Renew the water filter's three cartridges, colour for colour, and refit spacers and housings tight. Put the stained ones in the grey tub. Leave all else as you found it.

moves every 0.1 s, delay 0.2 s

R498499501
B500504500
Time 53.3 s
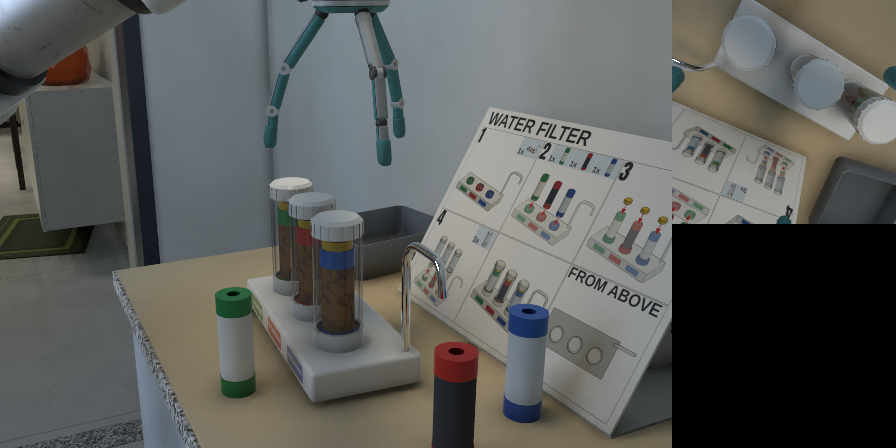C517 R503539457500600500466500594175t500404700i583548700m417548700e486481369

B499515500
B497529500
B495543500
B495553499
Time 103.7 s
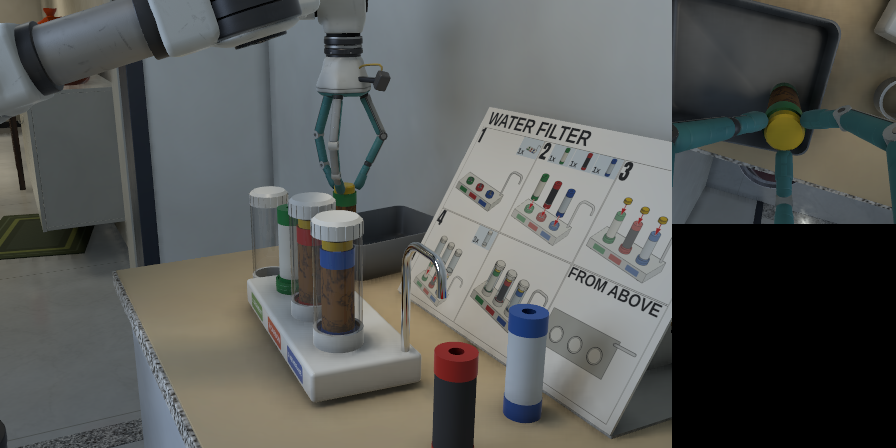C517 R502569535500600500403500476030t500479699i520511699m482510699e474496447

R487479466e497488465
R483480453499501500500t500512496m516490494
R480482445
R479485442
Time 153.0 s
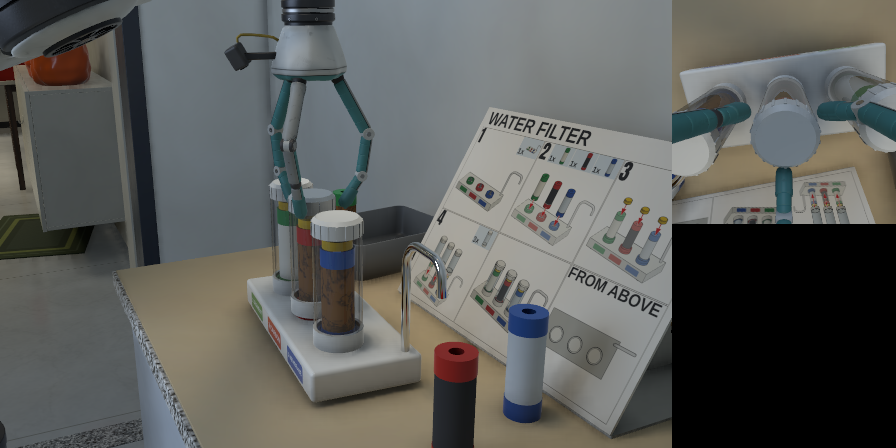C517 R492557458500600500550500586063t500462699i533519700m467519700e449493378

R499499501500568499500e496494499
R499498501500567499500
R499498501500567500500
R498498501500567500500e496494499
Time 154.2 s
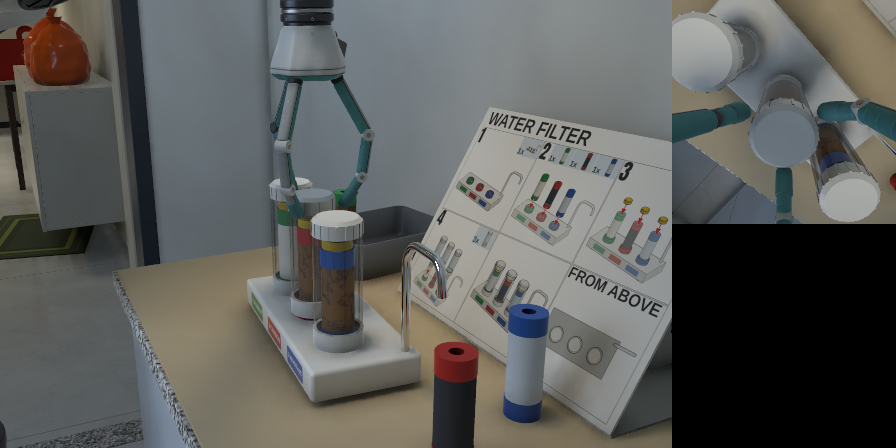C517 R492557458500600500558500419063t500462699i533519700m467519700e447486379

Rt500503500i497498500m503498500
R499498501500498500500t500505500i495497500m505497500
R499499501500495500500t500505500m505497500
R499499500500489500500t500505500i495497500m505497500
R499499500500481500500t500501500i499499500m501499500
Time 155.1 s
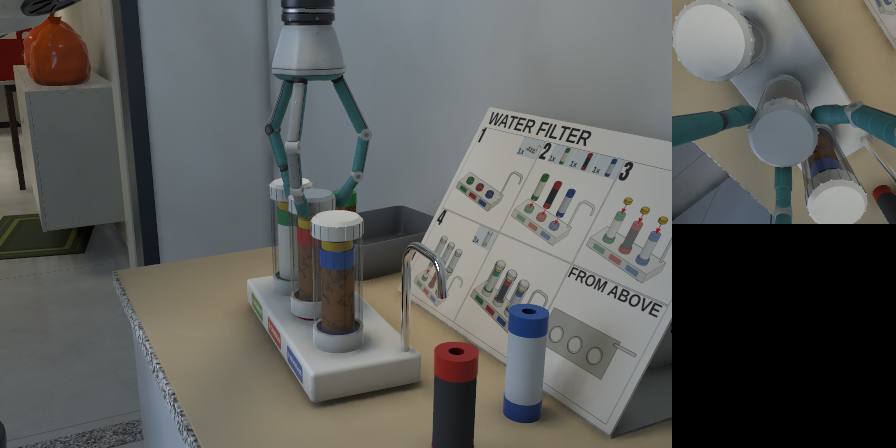C517 R492557458500600500578500438050t500468699i527516699m473515699e447487378

R499498501500433500500i478485493
R499498500500431500500e502509497
R499498500500430500500m522487493
R499498501500430500500
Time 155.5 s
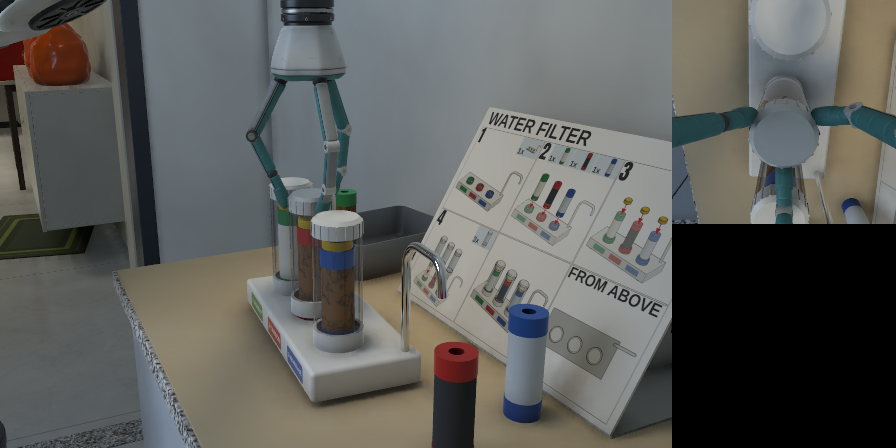C517 R492557458500600500600500497049t500469699i526516699m474515699e448489378

R498498501499430500500e503508499
R498498501499430500500
R498498500500430500500
R499498500500430500500e502509498
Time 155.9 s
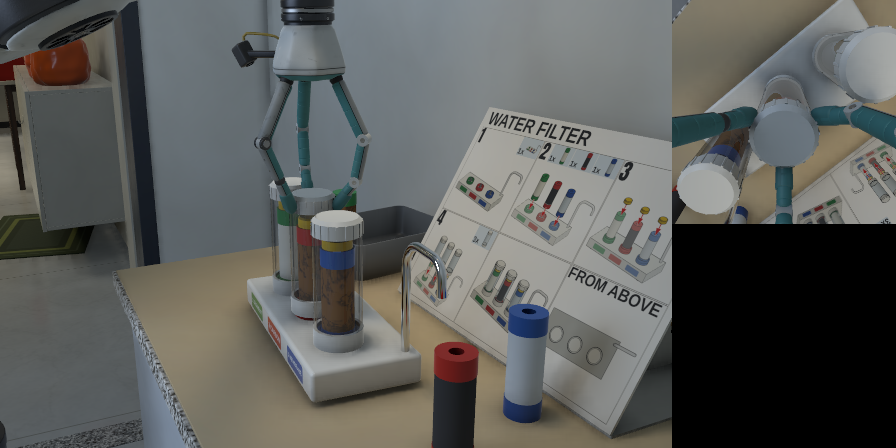C517 R492556458500600500560500580048t500469699i526516699m474515699e450493378

R499498500500431500500
R498498501499431500500e502505500
R498498500499430500500t500516496i479484493
R499498500500430500500
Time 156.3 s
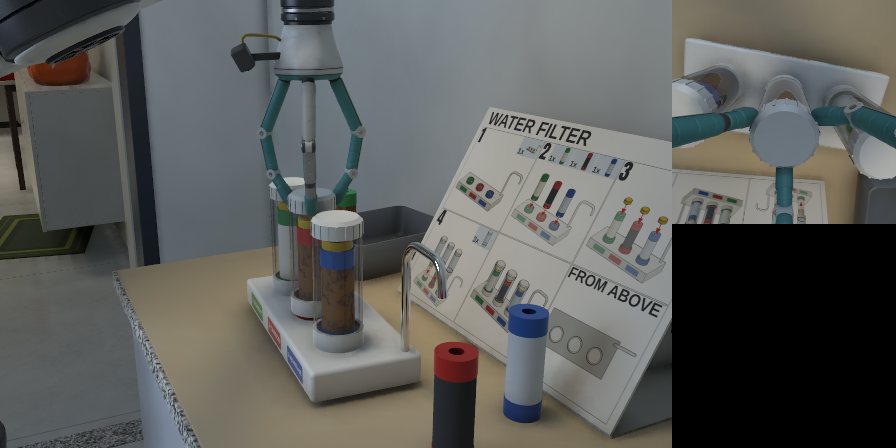C517 R492556458500600500479500598048t500469699i526516699m474515699e450495377

R499498500500430500500e501507498
R499498500500431500500
R498498500500430499500
R499498500500430499500e502508499
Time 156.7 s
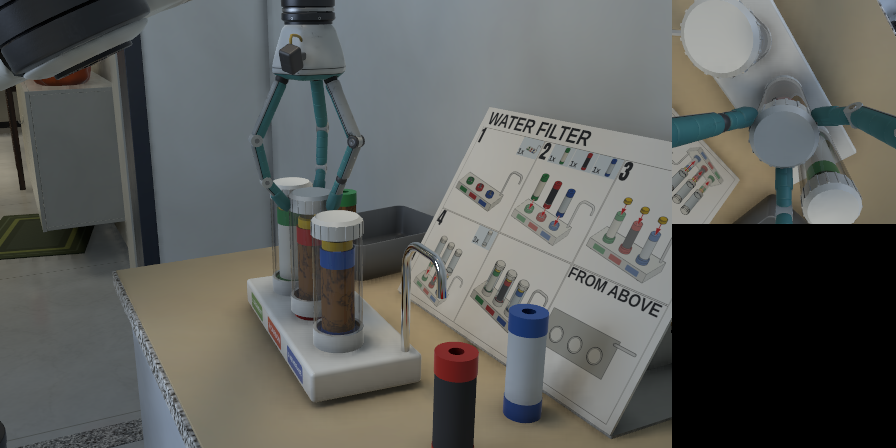C517 R492556458500600500418500558048t500469699i526516699m474515699e451497377

R499498500500430499500
R499498500499432500500e502505500
R499498500499440500500i480483493m523488493
R499498501500450500500
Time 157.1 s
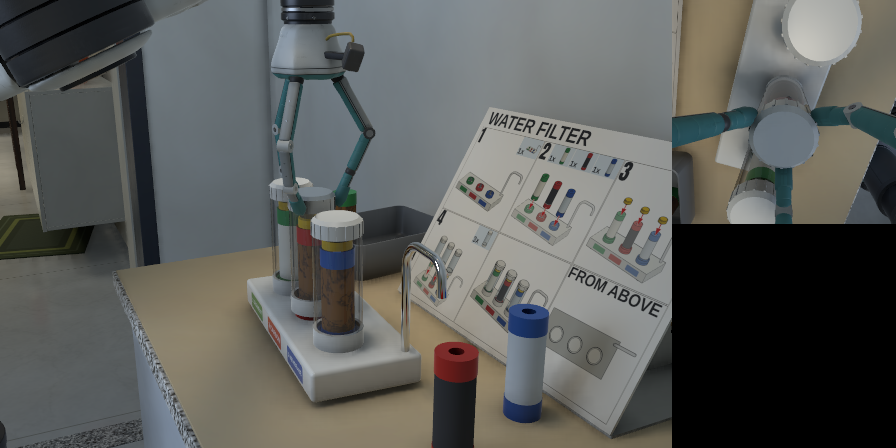C517 R492556458500600500406500467048t500469699i526516699m473515699e452500377

R499498501500468499500
hold
hold
hold
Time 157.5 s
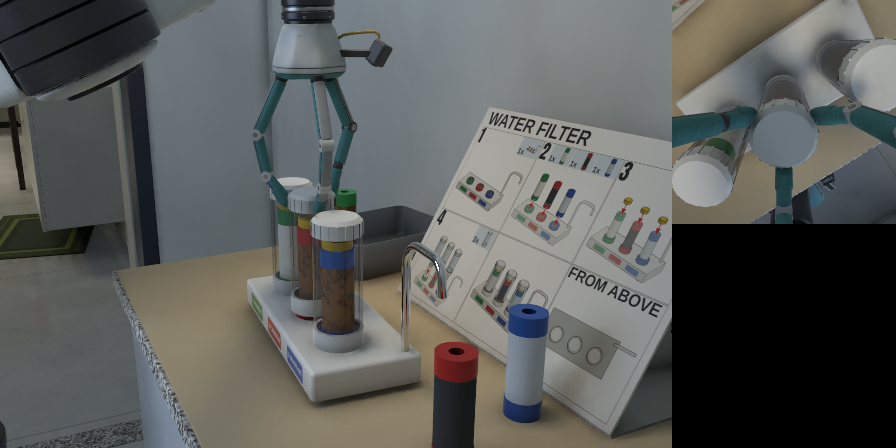C517 R492556458500600500437500422048t500469699i526515699m474515699e453501378

R499498500500500500500
hold
Rt500513497i485488495m517491495
R499498501500501500500t500504499i495496499m506497499
R499498501500504500500t500499500i501500500m499500500
R499498501500512500500t500499500i501501500m499501500
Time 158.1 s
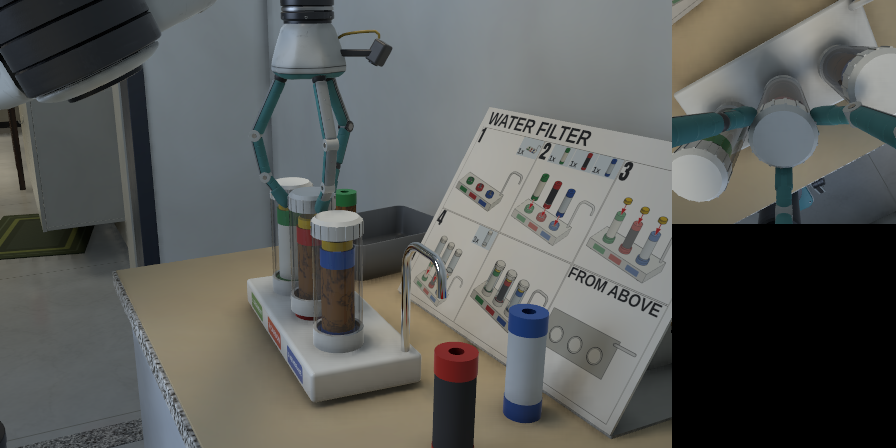C517 R492556458500600500438500421049t500468699i527516699m473515699e453501378

R499498500500523499500t500499500i501501500m499501500e497497498
R499499500500539499500t500498500i502501500m498500500
R498499501500554500500t500495500i504503500m495501500
R498499501500564500500t500495501i504502500m495501500e497495499
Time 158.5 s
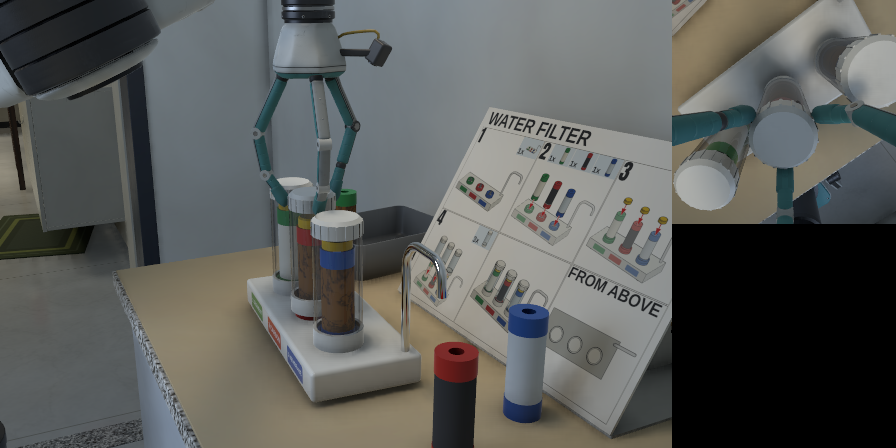C517 R492556458500600500421500439055t500466699i529517699m471518700e452500377

R498499501500567500500t500498501m497502500
R498498501500568500500
R498498501500568500500e497496498
R499499501500568500500
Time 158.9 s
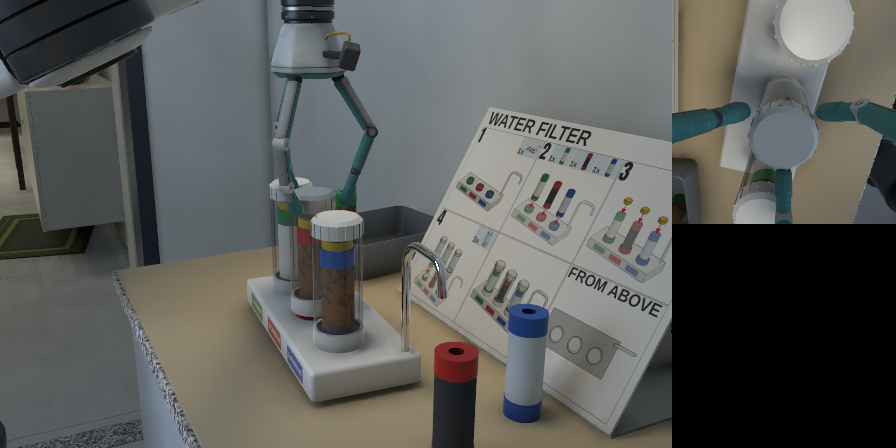C517 R492556458500600500401500514063t500462700i532519699m467519700e452498377

R499499501500568499500e496494498
R499499501500568500500
R499498501500568500500e497495499
R499499500500568500500t500499500
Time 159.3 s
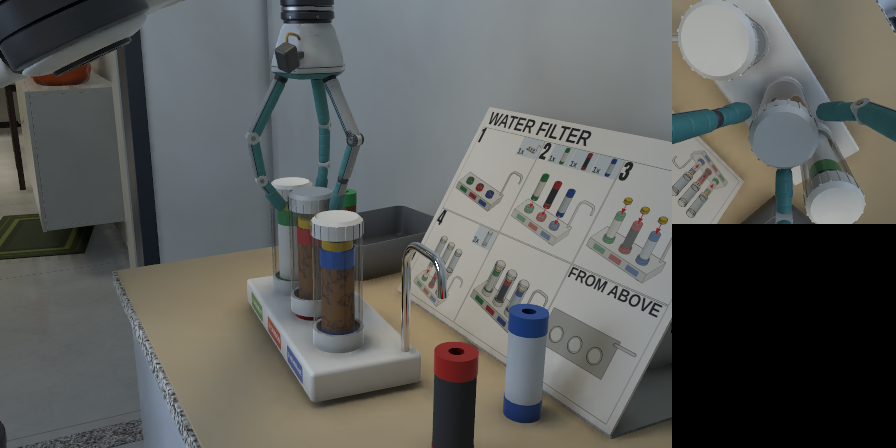C517 R492556458500600500443500582063t500462700i532519699m467519700e451496377

R498499500500568500500e497494500
R498499501500568500500
R498498501500568500500e496493499
R499498501500568500500
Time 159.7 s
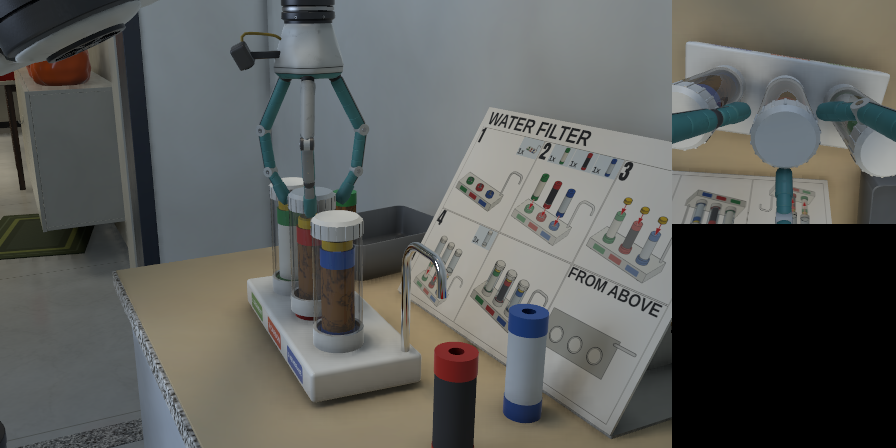C517 R492556458500600500523500597063t500462700i532519699m467519700e450493378

R499499500500568500500e496494499
R499499501500568499500
R499499501500568499500
R498498501500568499500e496494499
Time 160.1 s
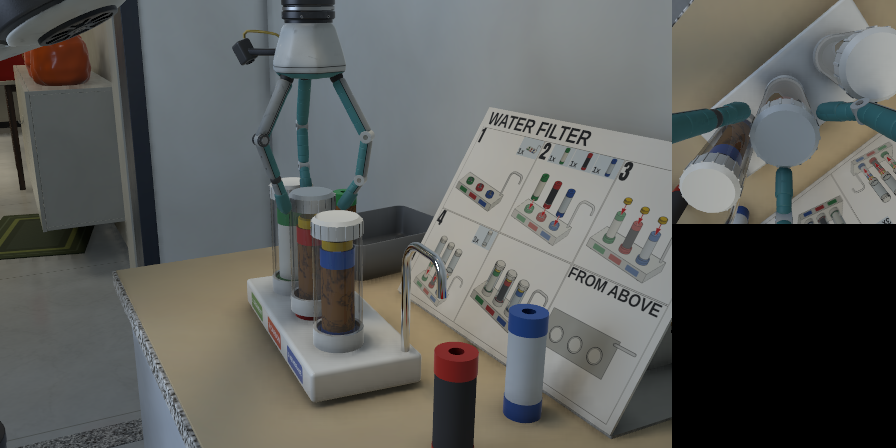C517 R492556458500600500587500549063t500462700i532519699m467519700e449491378

R498499500500568500500
R498498501500568500500e495491500
R499499501500566500500
R499498501500559500500
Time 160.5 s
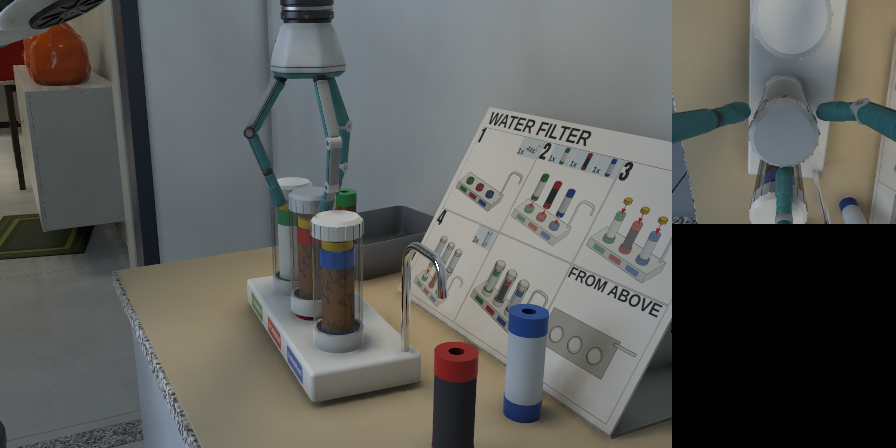C517 R492556458500600500595500468063t500462700i532519699m467519700e448488378

R499498501500549499500e496494499
R498498501500531499500
R498499501
R498499500500504500500
